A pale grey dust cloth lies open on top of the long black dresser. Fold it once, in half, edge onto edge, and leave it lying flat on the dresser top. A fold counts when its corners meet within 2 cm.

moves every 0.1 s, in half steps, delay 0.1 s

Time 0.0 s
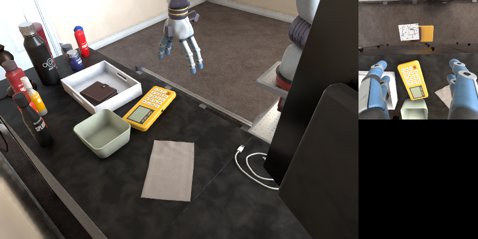C544 R498607436501600500575499434126t518426647i518574647m482574647r482426647e578496453

hold
R499500492500502500500t500504500i500496500m500496500r500504500
R497500479500506500500t500505500i500495500m500495500r500505500
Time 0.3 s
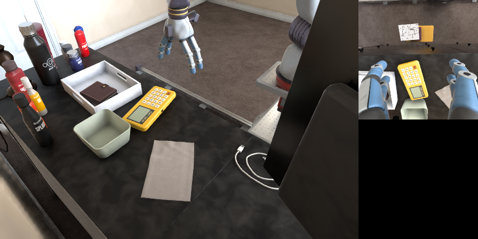C544 R498607436501600500575499434126t518426647i518573647m482573647r482427647e578496453

R496500462500510500500
R497502449500514500500t500504500i500496500m500496500r500504500
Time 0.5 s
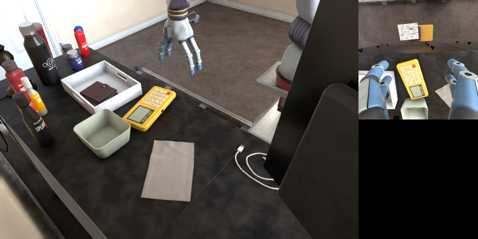C544 R498607434501600500573500432123t518431647i518569647m482569647r482431647e577497452

R494502433500516500500i500496500m500496500r500504500
R490502419500520500500t500503500i500496500m500496500r500504500
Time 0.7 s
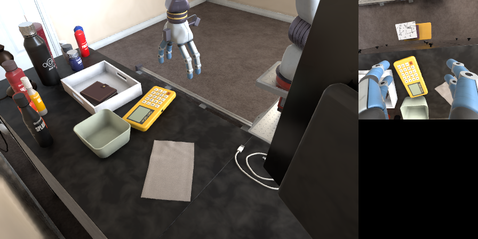C544 R497607428501600500569500428118t518433647i518567647m482567647r482433647e576497450

R491504410498524501500t500503500i500496500m500496500r500504500
R493506409498524501500t500503500i500496500m500496500r500504500
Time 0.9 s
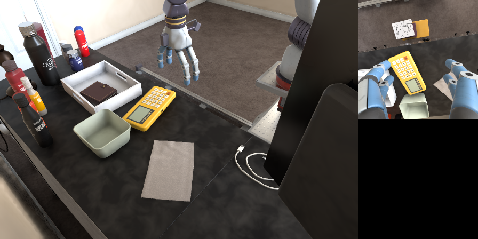C544 R496607419501600501563500423113t518435647i518564647m482564647r482436647e574498447

R493506411498524501500t500503500i500496500m500496500r500504500
R491508410500524500500t500503500i500496500m500496500r500504500
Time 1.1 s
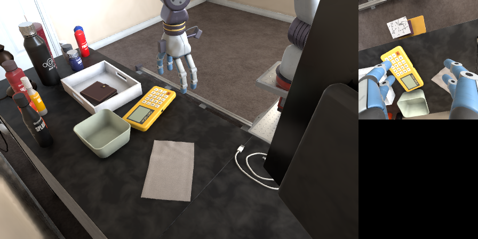C544 R496608409500600500556500417109t518437647i518561647m482561647r482439647e572500443

R491508410500524500500t500506500i500496500m500496500r500504500
R491510410498522501500t500503500i500496500m500496500r500504500
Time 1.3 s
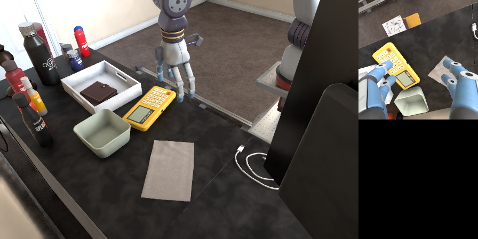C544 R495608400500600501549501413104t518439647i518559647m482559647r482441647e570502439

R492510412498522501500t500505500i500496500m500496500r500504500
R492512412497524499500t500502500i500496500m500496500r500504500
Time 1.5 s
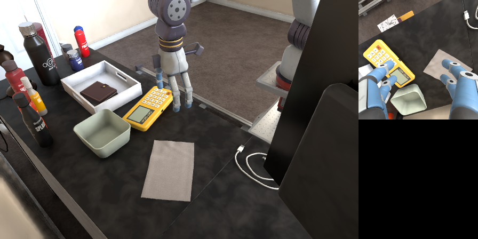C544 R494609391500600501542500409099t518442647i518557647m482557647r482443647e568504434

R491514410497524499500t500505500i500496500m500496500r500504500
R491516410498524501500t500503500i500496500m500496500r500504500
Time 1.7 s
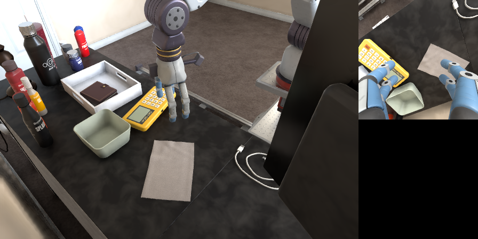C544 R493611382501600500533500406094t518444647i518554647m482554647r482446647e565507429

R492518412500522500500t500505500i500496500m500496500r500504500
R492520414498522501500t500507500i500496500m500496500r500504500
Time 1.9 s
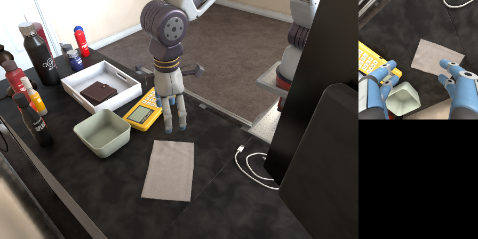C544 R492612372501600500525500403089t518447647i518552647m482552647r482448647e562510424

R492524414498524501500t500509500i500496500m500496500r500504500
R492526414498524501500t500507500i500496500m500496500r500505500
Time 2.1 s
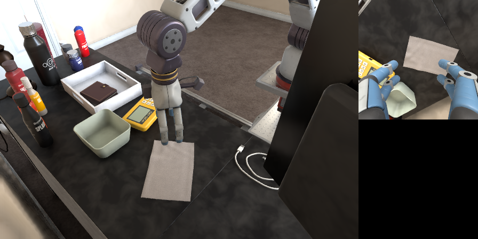C544 R491615363500600500517500401082t518452647i518550647m482550647r482450647e560514419

R491532414500524500500t500506500i500496500m500496500r500504500
R491536416500524500500t500504500i500495500m500495500r500505500
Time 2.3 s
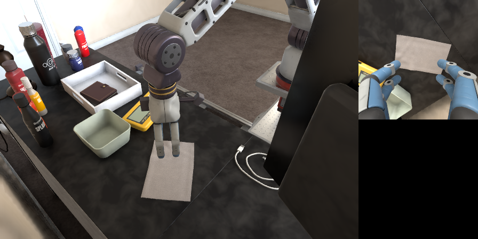C544 R490617354500600500508500400075t518456647i518548647m482548647r482453647e558519413

R492538427498522501500t500505500i500495500m500495500r500505500
R495538439498518501500i500495500m500495500r500505500
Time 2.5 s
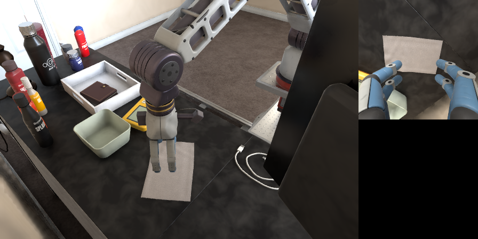C544 R490621346501600501500501400070t518459647i518545647m482545647r482456647e555525407

R496534456498514501500t500504500i500495500m500495500r500505500
R497530469500510500500t500504500i500495500m500495500r500505500
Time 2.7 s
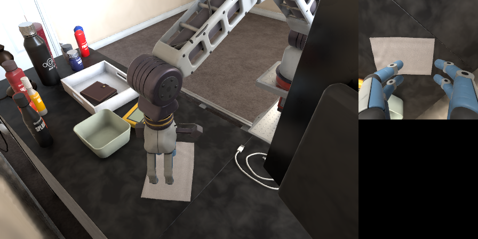C544 R489625340500600500493500400064t518462647i518542647m482542647r482458647e553530403

R497518484498506501500i500495500m500495500r500505500
Rt500501500i500499500m500499500r500501500
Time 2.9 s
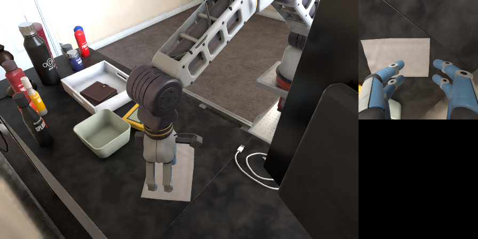C544 R489628337500600501490501400059t518464647i518539647m482539647r482461647e552534400

Rt500507499i500491499m500491499r500509499
Rt500500499i500498500m500498500r500502500
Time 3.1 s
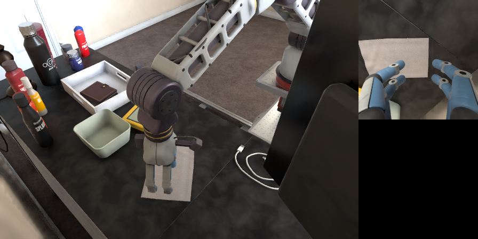C544 R489629337500600500490500401056t518465647i518538647m482538647r482463647e552534400

Rt500501500
R501504497t500502500i500499500m500499500r500501500
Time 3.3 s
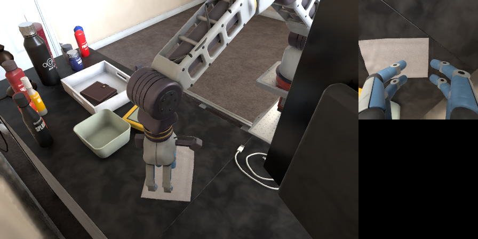C544 R489629337500600500490500401051t518467646i518534647m482534647r482466647e552534400

R501508493t500507500i500494500m500494500r500506500
R503514488t500505500i500491500m500491500r500509500
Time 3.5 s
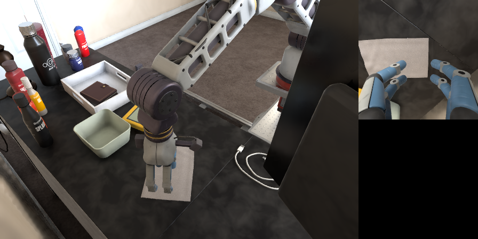C544 R489629337500600500490500401049t518469646i518534647m482534647r482466647e552534400

R503520488t500505500i500495500m500495500r500505500
R504526489t500505500i500495500m500495500r500505500
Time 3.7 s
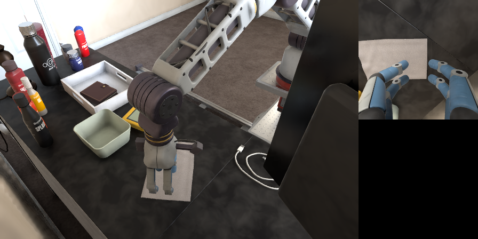C544 R489631335500600500490500401039t518473646i518528647m482528647r482472647e552535399

R501528493t500501500
R502528495t500508498i500485496m500485496r500515496
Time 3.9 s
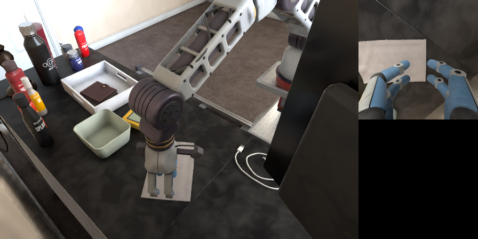C544 R489633334500600500490500401034t518476646i518526647m482526647r482474647e551537398

R500528496t500501500i500498500m500498500r500501500
R501526497500498500500t500504499i500495499m500495499r500505499
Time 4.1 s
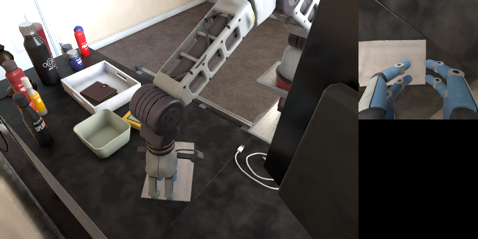C544 R490636334500600500490500401024t518479645i518519645m482519645r482481645e551538397

R499522498t500497501i500504502m500505502r500495502
R502518499t500498501i500503501m500503501r500497501
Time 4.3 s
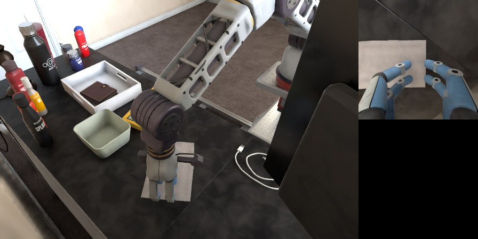C544 R490639334500600500491500400024t518480646i518520646m482520646r482480646e550540396

R500514500
R500510500
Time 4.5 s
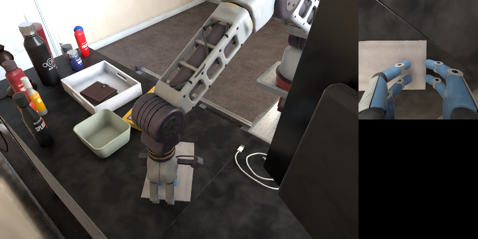C544 R490641334500600500491500400028t518477646i518522647m482522647r482478647e550540396

R500506500
R500504500
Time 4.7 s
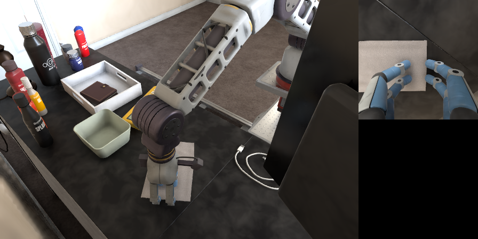C544 R490642334500600500491500400029t518477647i518523647m482523647r482477647e550541396

hold
hold
R500508500
R500510500
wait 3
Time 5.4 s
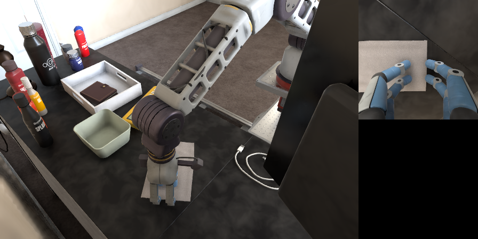C544 R490642334500600500491500400029t518477646i518523647m482523647r482478646e550541396

R500506500t500501500i500498500m500498500r500501500
Rt500504500i500495500m500495500r500504500
hold
Rt500504500i500495500m500495500r500504500
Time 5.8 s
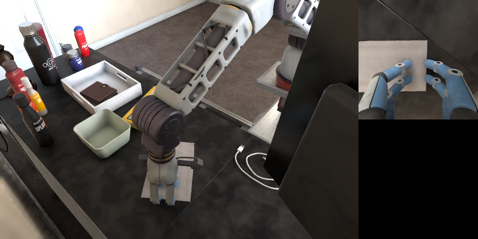C544 R490642334500600500491500400025t518480646i518520647m482520647r482480646e550541396

Rt500504500i500495500m500495500r500504500
Rt500504500i500495500m500495500
